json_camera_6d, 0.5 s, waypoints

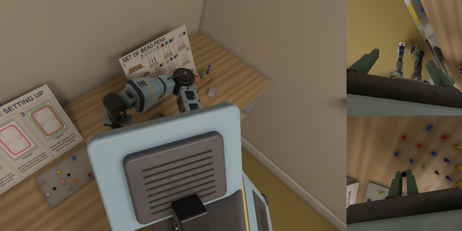R -233 73 980, -9 54 84, 99 17 0, 11. L -183 427 538, -8 54 84, 5 -83 55, 110. Base. Camera 1741, 8 -55 -83
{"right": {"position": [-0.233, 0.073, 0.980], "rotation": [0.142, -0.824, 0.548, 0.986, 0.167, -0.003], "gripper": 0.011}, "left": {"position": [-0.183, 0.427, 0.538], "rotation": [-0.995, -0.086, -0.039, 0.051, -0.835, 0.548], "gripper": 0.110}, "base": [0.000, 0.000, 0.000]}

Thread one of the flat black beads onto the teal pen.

{"right": {"position": [-0.142, -0.009, 1.016], "rotation": [0.174, -0.820, 0.545, 0.981, 0.192, -0.024], "gripper": 0.000}, "left": {"position": [-0.183, 0.427, 0.538], "rotation": [-0.995, -0.086, -0.040, 0.051, -0.834, 0.549], "gripper": 0.110}, "base": [0.000, 0.000, 0.000]}
